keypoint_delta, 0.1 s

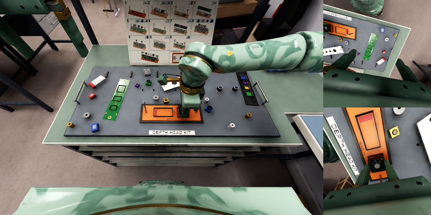R 86 402 246, 0 100 0, 1 0 100, 39. L -228 159 243, 0 100 0, -100 0 0, 110. Base. Head 0 58. Camera 454, 0 85 53, 100 0 0

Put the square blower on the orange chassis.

R500503499498501511498501491 L500500500 E500499
